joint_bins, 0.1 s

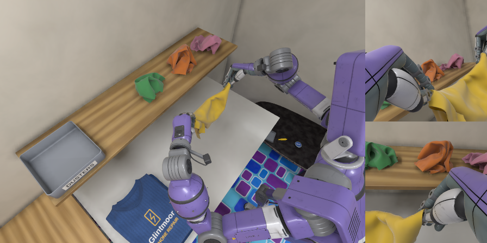R joints 102 26 -38 114 51 -113 87, 520 -58 1229, 17 44 -88, 94 -33 1, 0, tips 15 47 125, 22 56 127, 4 49 126, -13 47 122. L joints 70 42 -1 104 95 -75 2, 518 184 1229, 17 -68 -71, -68 44 -58, 0, tips 16 -50 120, 22 -60 126, 5 -45 120, -12 -50 122. Torso joints 449. Base. Camera 288 509 1826, 36 -42 -83, -76 -65 0

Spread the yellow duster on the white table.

135 129 123 124 134 128 125 0 128 128 128 128 128 128 128 128 128 128 128 128 126 128 129 129 128 129 129 0 128 128 128 128 128 128 128 128 128 128 128 128 128 128 128 128
